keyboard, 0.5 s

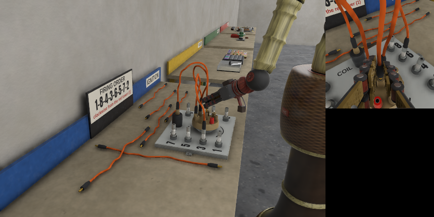R 204 415 1121, -50 56 66, 80 0 60, 13. Base. Camera 572, 0 37 93, 100 -1 0

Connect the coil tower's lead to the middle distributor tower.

> f1 w2 x13
